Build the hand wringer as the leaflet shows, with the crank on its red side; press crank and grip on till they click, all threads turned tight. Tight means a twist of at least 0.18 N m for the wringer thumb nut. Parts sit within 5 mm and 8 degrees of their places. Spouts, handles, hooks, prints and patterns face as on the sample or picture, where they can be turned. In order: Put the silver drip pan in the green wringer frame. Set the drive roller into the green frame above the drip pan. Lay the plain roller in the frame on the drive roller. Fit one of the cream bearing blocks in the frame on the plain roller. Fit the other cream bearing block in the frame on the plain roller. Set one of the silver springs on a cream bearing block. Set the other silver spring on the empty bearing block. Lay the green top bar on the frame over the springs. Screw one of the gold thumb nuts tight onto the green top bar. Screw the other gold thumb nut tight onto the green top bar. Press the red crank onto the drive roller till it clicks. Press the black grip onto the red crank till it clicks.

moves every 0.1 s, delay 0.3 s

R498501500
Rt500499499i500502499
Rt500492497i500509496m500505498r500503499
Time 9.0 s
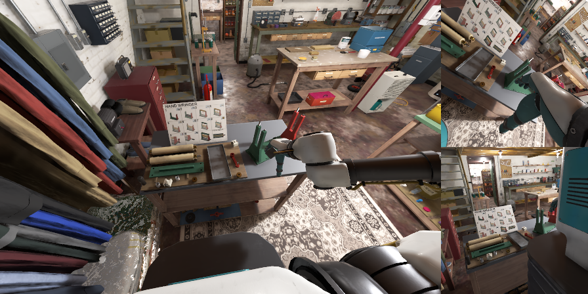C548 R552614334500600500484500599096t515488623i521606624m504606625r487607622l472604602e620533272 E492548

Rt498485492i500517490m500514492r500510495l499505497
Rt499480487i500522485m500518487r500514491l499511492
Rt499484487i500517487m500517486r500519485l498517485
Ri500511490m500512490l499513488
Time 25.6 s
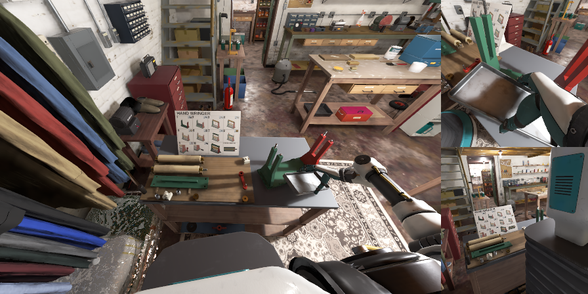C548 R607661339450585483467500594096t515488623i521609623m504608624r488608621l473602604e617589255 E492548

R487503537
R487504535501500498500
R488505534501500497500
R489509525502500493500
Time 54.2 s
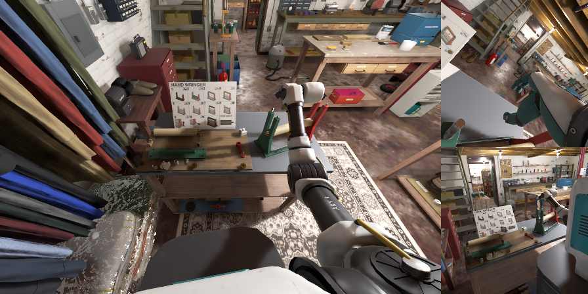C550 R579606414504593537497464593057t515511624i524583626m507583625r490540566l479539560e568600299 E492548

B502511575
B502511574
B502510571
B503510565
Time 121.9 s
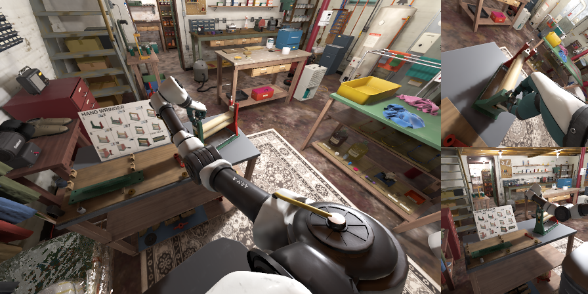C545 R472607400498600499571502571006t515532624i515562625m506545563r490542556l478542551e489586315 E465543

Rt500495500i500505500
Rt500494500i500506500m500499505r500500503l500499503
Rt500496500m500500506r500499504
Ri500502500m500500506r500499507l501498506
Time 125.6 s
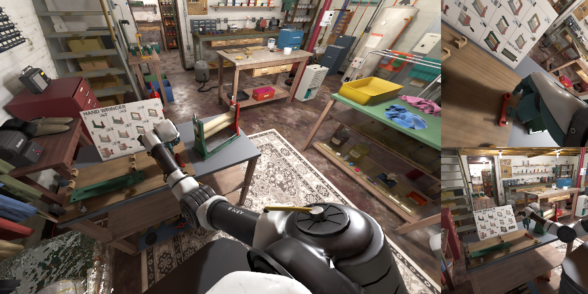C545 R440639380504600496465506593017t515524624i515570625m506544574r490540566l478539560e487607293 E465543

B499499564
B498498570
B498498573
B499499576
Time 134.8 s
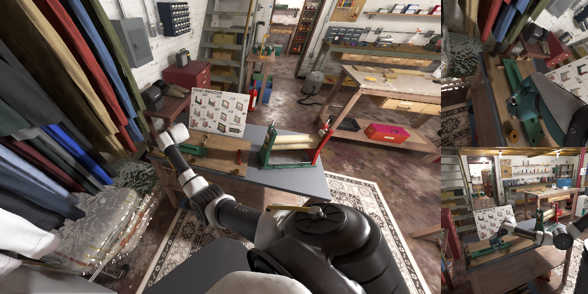C545 R444646385500600500449501586007t515531624i515563625m507544566r490541559l479541554e495611296 E465543

R542490517503515495500
R550487520503518494500
R552485519503519494500t501505499m500500501
R553484517503519493500t501504499
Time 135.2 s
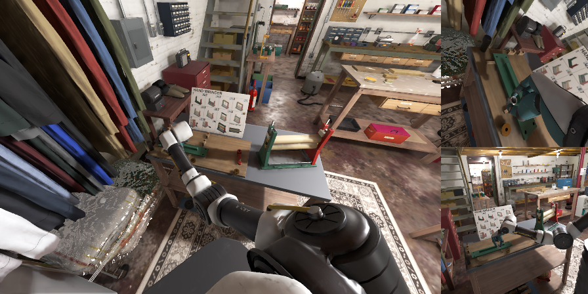C545 R450644388503600501457501590007t515531624i515563625m507544566r490541559l479541554e497611297 E465543

R554484515503519493500
R554483512502519494500t501506499i501494499
R555483510501519494500t501505499i501495499m500500499
R556482509500520494500t501504499
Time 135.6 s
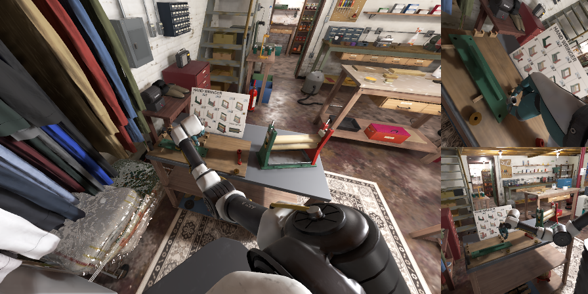C545 R474638397513599503484499599008t515531624i515563625m507544567r490541559l479541554e504612301 E465543

R556482509500520495500t500505499
R556481508499519496500t500505499
R556481506498519497500
R556481505498520498500
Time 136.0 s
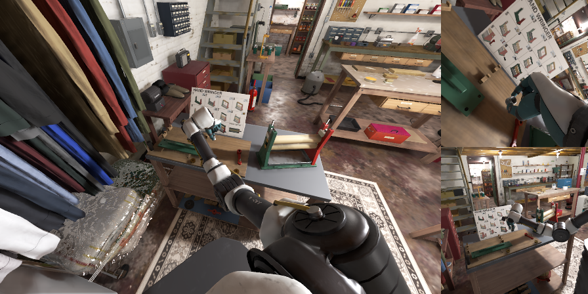C545 R493632401520598501507498600008t516531624i516563626m507544566r490541559l479541554e512612307 E465543

R557482505498520498500
R556481505498520499500
R556480505498520501500
R557480505497520502500
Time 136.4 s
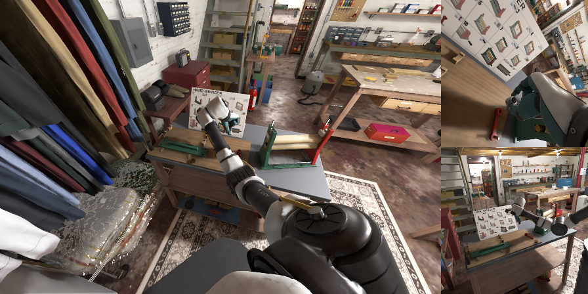C545 R518623404523597492537499593008t515531624i516563626m507544566r490541559l479541554e522608314 E465543

R558479505497520503500
R558479503498520504500
R556479502500520504500
R556478500501520503500
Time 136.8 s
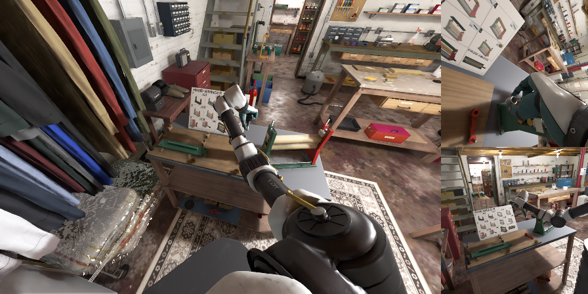C545 R541616407518597483561503579007t515531624i516563626m507544566r490541559l479541554e533601322 E465543

R555477499501521503500
R555476495501521502500
R555475491502521500500
R554475487502520499500
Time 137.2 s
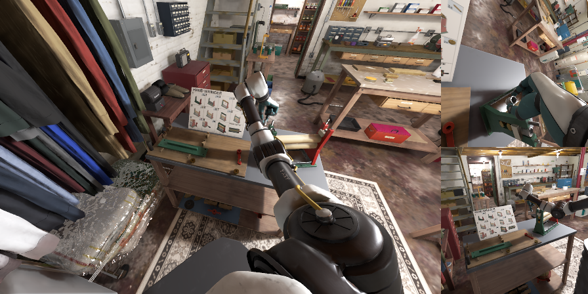C545 R563607408507597479580508560007t515531624i516563626m507544566r490541559l479541554e543590328 E465543

R554476485502520498500
R553477483503520497500
R553480481503520496500
R555484480504519496500
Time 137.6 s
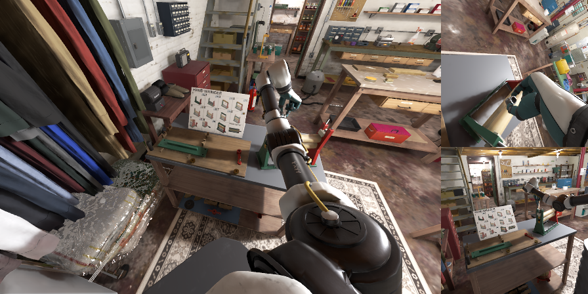C545 R582599406500598480592508538007t515531624i516563626m507544566r490541559l479541554e552580331 E465543

R556489480505518496500
R558495481508517498500
R557500482509516499500
R554505483510514501500
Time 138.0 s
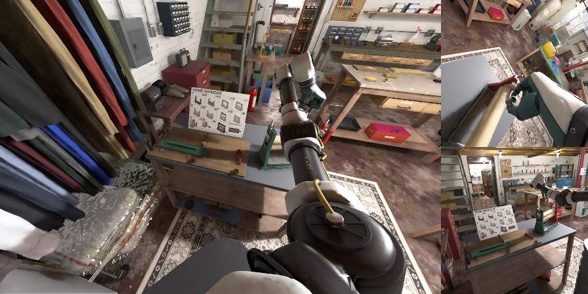C545 R606590400499599485600502508007t515531624i516563626m507544566r490541559l479541554e561572332 E465543

R545509485510512501500
R529513489507507501500t501506499i500494498r499501500
R512516494504503500500t501505499i500495498r499501499l500500499
R501512496t501504499i500496499
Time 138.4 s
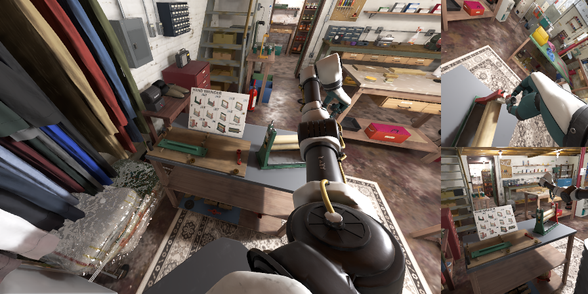C545 R628591395497600497599503488007t515531624i516563626m507544566r490541559l479541554e572568328 E465543

R498505497l501500500
Rr500500501
Rm500500501
hold
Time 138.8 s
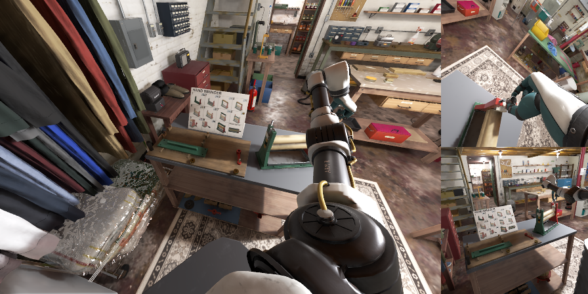C545 R634596394496600502598504483008t516531624i515563625m507544566r490542558l478541553e578569325 E465543

hold
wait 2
R498504495501500500500
R496507493
R497510493501500501500
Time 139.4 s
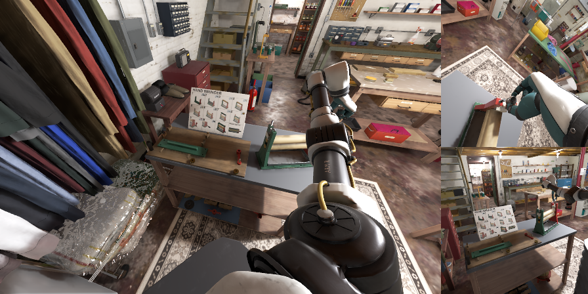C545 R634595394496600502599504483008t516531624i515563625m507544567r490542559l479541554e578569325 E465543

R497512495
R498513497
R498513497
R498513497t499504499
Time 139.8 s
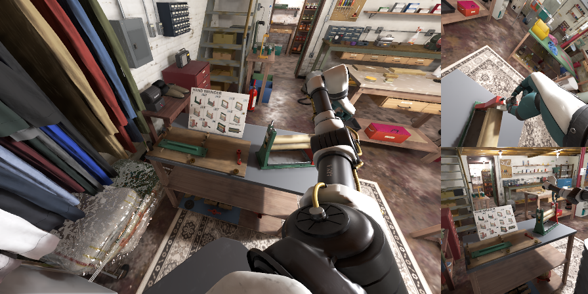C545 R634598393496600503598505483008t516531624i515563625m507544567r490542559l479541554e582572322 E465543

R499513496
R499511496
R499509496
R498505497
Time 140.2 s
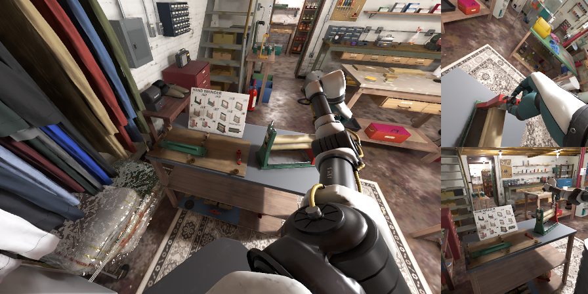C545 R633603393495600504598505483008t516531624i515563625m507544567r490542559l479541554e583573320 E465543

R498502497
hold
hold
hold
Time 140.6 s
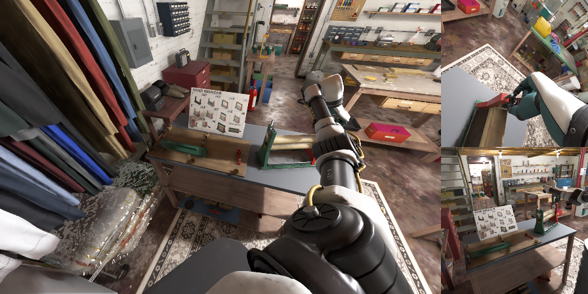C545 R633606393496600504598505483007t515531624i515563625m507544567r490542559l479541554e584575319 E465543

hold
Rt501503499i501496499
Rt500501500i500499500
Rt500499500i500501500
Rt500497500i500503500
Rt500495500i500505500
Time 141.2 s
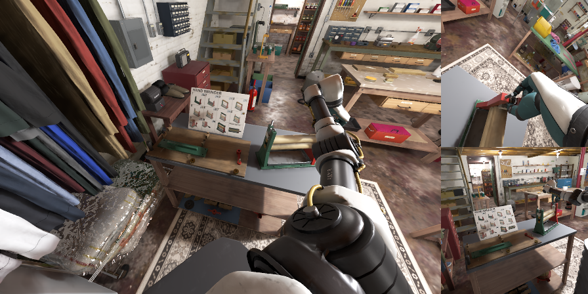C545 R633606393495600504598505483008t515531624i515563625m507544567r490542559l479541554e584575319 E465543

Rt500495500i499505500m500500502r500500502l500499502
Rt500497500m500501503l501498503
Ri500501500m499501504
R499499497m499500502r500500502l500499503
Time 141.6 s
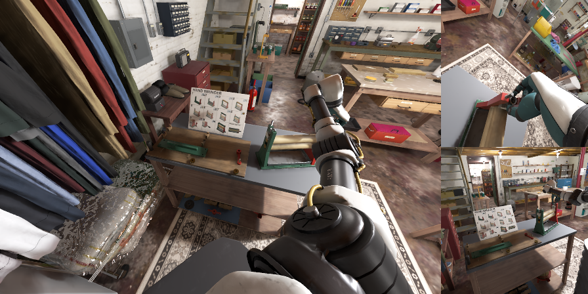C545 R633606393495600504598505483014t515527624i515567626m507544567r490542559l479541554e584575319 E465543

R499495496m500500502r500500502
R499489496m500500502r500500502
R500482496m500500502r500500502l500500502
R500479496m500500502
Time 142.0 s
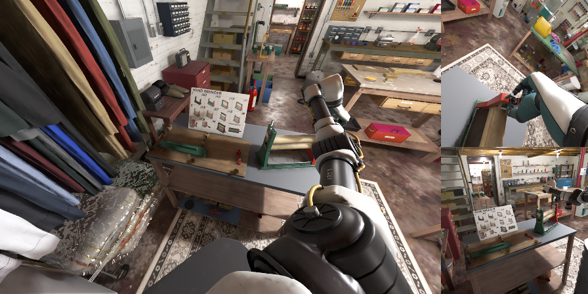C545 R633606393495600504598505483017t515525624i515569626m506544571r490542562l479539557e584575319 E465543

R499481496r500499501
R499487496m500500501r500499501
R499493497m500499501
hold
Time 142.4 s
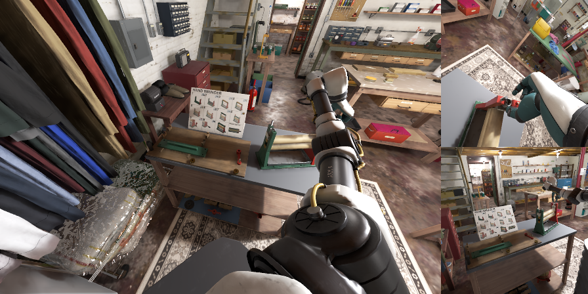C545 R634599393495600504598505483017t515525624i515569626m506544573r490541565l478539560e583572321 E465543

Rr500500501
hold
hold
hold
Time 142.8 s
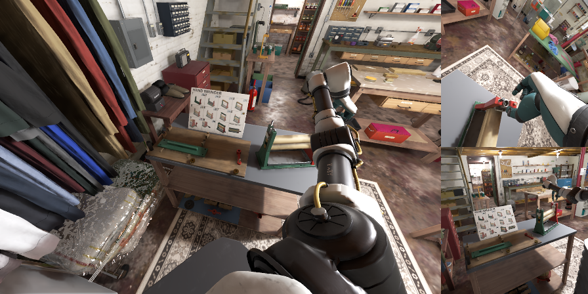C545 R634596393495600503598505483017t515525624i515569626m506543574r490541566l478539560e582571322 E465543

hold
Rt500496501i500505501m500500504
Rt500485502i500516502m499504521
Rt500473501i503525501m498527543
Rt501469498i507528498m498554544
Rt501478497i508520497m500552527
Rm502537507
Rm502516500
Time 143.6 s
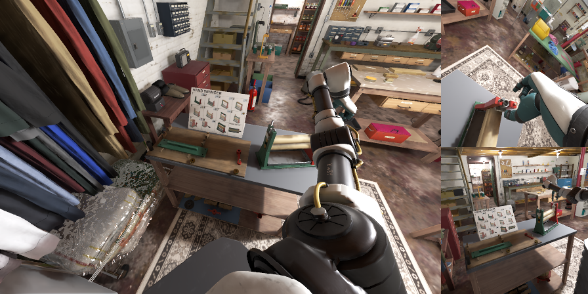C545 R634596393495600504598505483042t514510626i516586628m505548599r490541566l478539560e582571322 E465543

hold
hold
hold
R493492497500500497500t499510501i500495500m500495499
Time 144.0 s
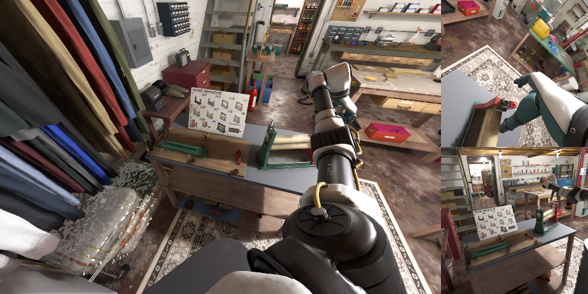C545 R634596393495600504598505483096t515489623i523604625m506604626r490541566l478539560e582571322 E465543

R487483499501499495500t499516501i500489500m500489499
R475476503502497494500t500514501m500488500
R463474508503495495500t500511500i500494499m500487501
R454484514504494498500t500512500i500491499m500487500
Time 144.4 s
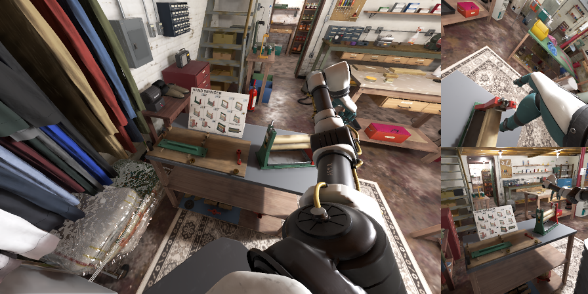C545 R633594393498600504599503483092t515494624i523599626m506603625r490541566l478539560e581571322 E465543

R449496519505492502500t500513500i500489500m500488500
R448508522505490506500t500512500i500489500m500488500
R448513522504489508500t500510500i500488500m500488500
R449517522504488509500t500509500i500488500m500488500
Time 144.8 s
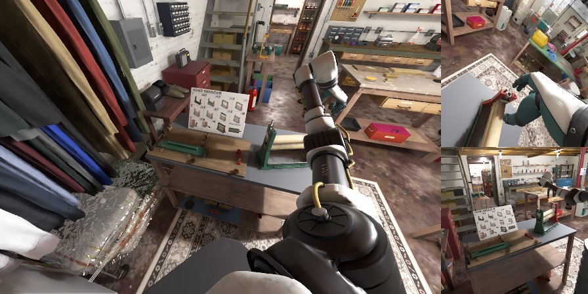C545 R618586398502600508599499490060t515511625i523587625m506585625r490541566l478539560e578573324 E465543

R449518521503487510500t500502500i500493500m500495500
R449519520503487510500t500503500i500495500m500496500
R449519519503486510500t500502499r500500499
R448520516503485509500t501508498i500496499m500496499r500500498l501501498
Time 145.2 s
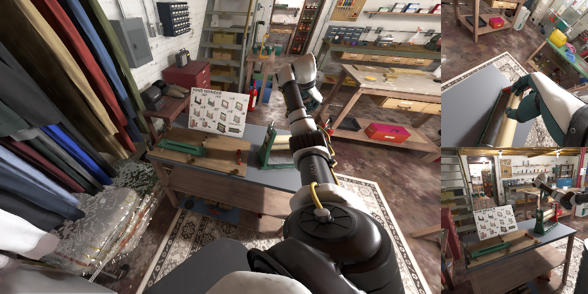C545 R600590407492599513600508503036t515522625i523574626m506572625r490541566l478539560e569578327 E465543

R447520514502484509500t500502500i500498500m500499500r500499500l501500500
R446520512501484509500t500505499i500497499m500498499r500500499l500500499
R446520511501483508500t500497501i500501500m500501500r500500501l500500501
R446521508501483506500
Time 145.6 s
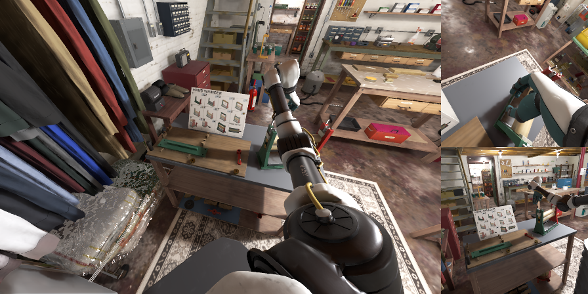C545 R576599415475596512594522526024t515528623i523568625m506567625r490541565l479539559e561582328 E465543

R445522504501483504500
R444523501501483502500
R445523500501483501500
R444523498501485499500
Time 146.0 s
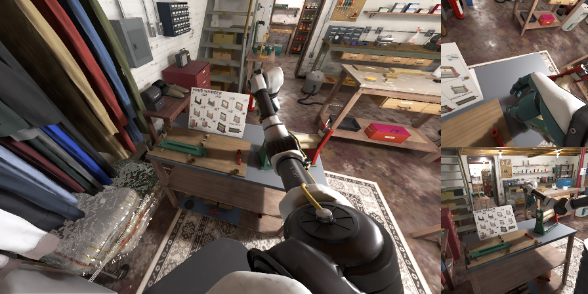C545 R554607420463593506583530546026t515526624i523568625m506568625r490540566l479539560e553586329 E465543

R444523496501488497500
R443522495501490495500
R443521495502490494500
R442520494504491495500
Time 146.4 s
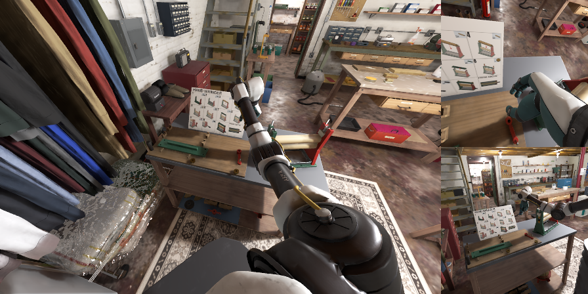C545 R532616419463593498571530564027t515526624i523568625m506568625r490540566l479539560e542592328 E465543

R442519494505492496500
R443518494506492497500
R443518494507492498500
R442519493507491499500
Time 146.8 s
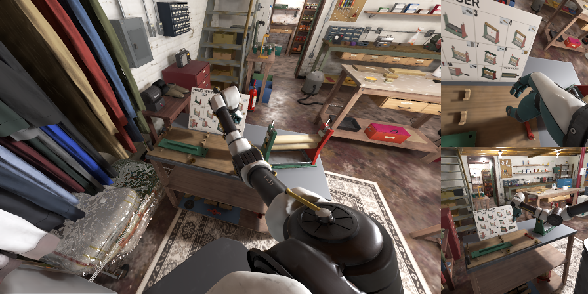C545 R510625417470595497564522574027t515526624i523568625m506568625r490540566l479539560e527596324 E465543

R443519492508490500500
R444519490508489502500
R445521488508489503500
R445521486509489505500
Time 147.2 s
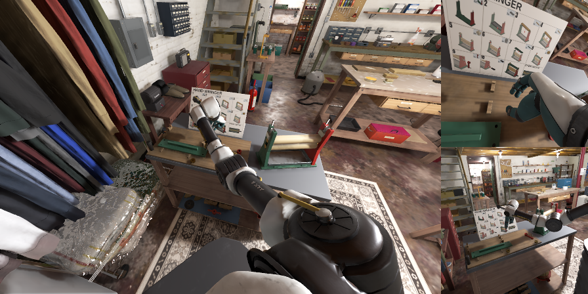C545 R487632415473596502555514582027t515526624i523568625m506568625r490540566l479539560e513599319 E465543

R446522484509488506500
R450520483508488506500
R454518483507489506500
R465514487506492505500
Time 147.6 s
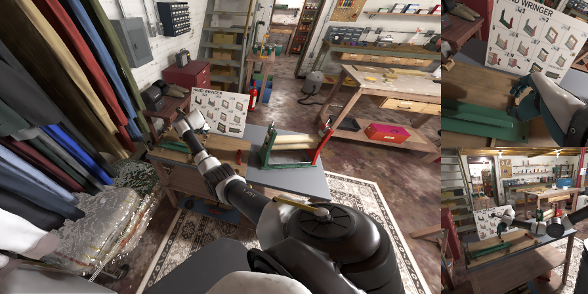C545 R465640411467594508541506591027t515526624i523568625m506568625r490540566l479539560e504603311 E465543

R476511490504494504500
R488505495
R496502497
hold
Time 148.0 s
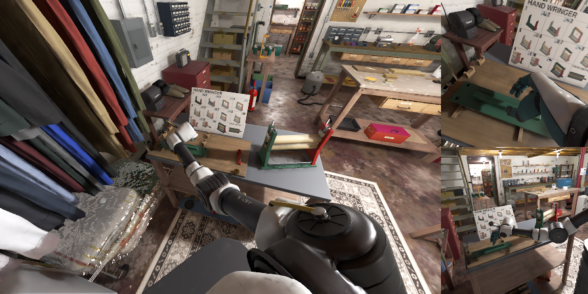C545 R449646406459591511528500596027t515526624i523568625m506568625r490540566l479539560e499606305 E465543

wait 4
R500506500
R500511500
R500515500
R500514499
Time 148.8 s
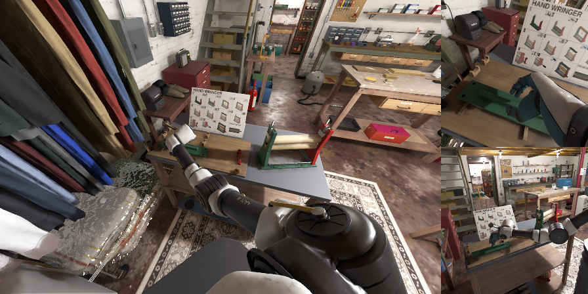C545 R446647405458590511526500596027t515526624i523568625m506568625r490540566l479539560e498607304 E465543

R500512499
R500509499
hold
R500502499
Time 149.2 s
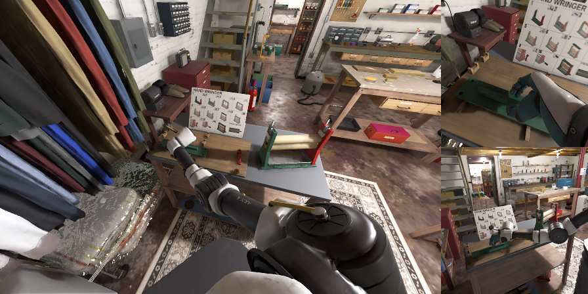C545 R446652405458590511526500597027t515526624i523568625m506568625r490540566l479539560e498606304 E465543

Rm500501501
hold
hold
Rt500511500i500489500m500490501
hold
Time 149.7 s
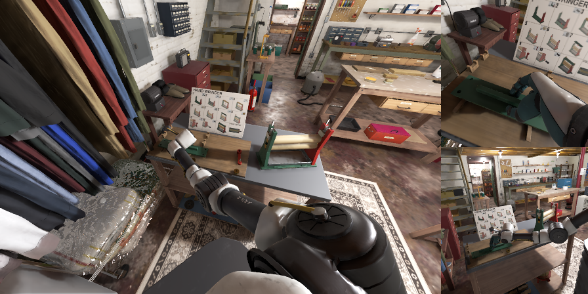C545 R446654405458590511526500596027t515526624i523568625m506567625r490540566l479539560e498606305 E465543

Rt500503500i500497500m500499500
Rt501513495i499496498m500495497r500500499l500500499
Rt503530487i498489495m499488493r500500497l500500497
Rt505541477i497481492m499481490l501500497
R500499499r500500497
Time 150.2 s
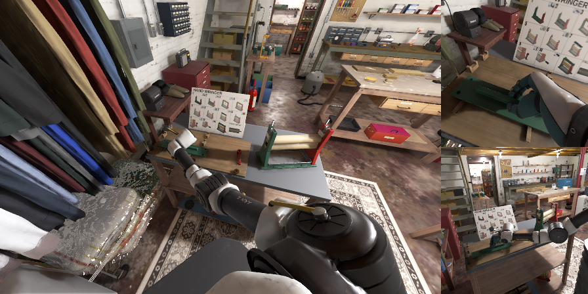C545 R447654405458590512526500596012t515532625i524560625m506560625r490540566l479539560e498606305 E465543

R500495500t505539477i497481491m497481490r500500497l501501498
R500488500t504537480i497482492m495483491l501500498
R499479500t504537479m495482491r500500497l500500498
R499472500t506539478i498481492m497481490l500500498
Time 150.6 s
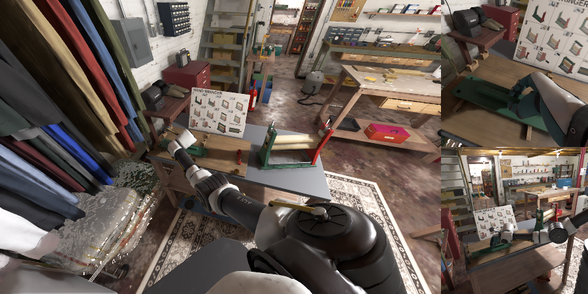C545 R447655405458590511526500596007t516536623i523559624m510559624r490540563l479539557e498606304 E465543

R499470499t508538478r500501497l500500498
R501475498l500501498
Rt506537479m502482490r500501498l500501498
Rt506536481i496483492m502483491
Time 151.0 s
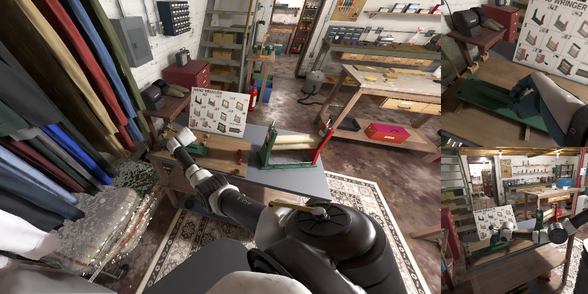C545 R447650404458590511526501596007t514537623i522559625m503559624r490540560l479540554e498607303 E465543

R500496499t506534482i496484493m500484491r499501499l500501499
Rt505532484i496486494m499484492r499501499
Rt507531485l500501499
Rt506530486i497486494m501485492r500501499
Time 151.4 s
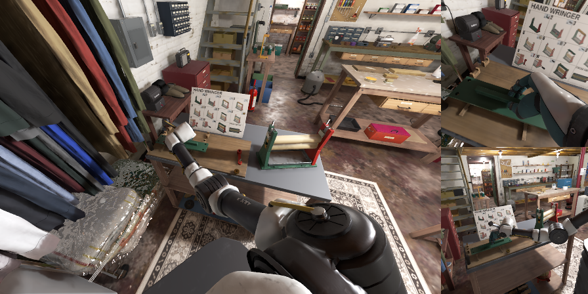C545 R447645404458590511526500596007t515536623i525558625m506559625r490541557l479541552e498607303 E465543

Rt506529486
Rt506528487i497487495m498486493
R501495499
R505490501501498500500m499485492
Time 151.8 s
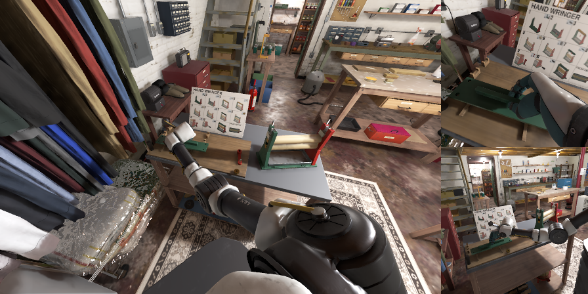C545 R447645404458590511526500596008t514536623i524558625m507559625r490542556l478542551e498607303 E465543

R510483503502496499500t506530486i499485494
R517473507503493499500t505533484i498482492m500483491
R522466509503490498500t504533485m499484492
R527458512503488498500t504532485i498483493m499485492
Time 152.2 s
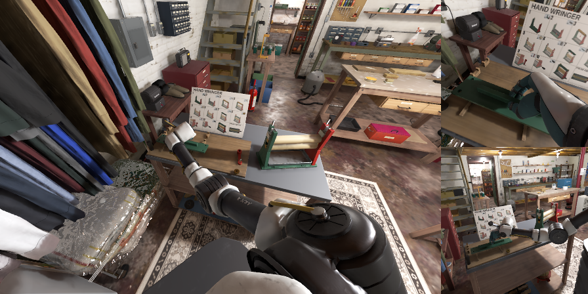C545 R447645404458590511526500597008t514536623i522559625m505559625r490543556l478542551e499607303 E465543

R528455513503487497500t505531485
R529454514504487497500t505530486i499484493m500485492
R529454513504486497500t504528487i497485494m501486493
R527456512504487498500t504527488i497486494m501487493
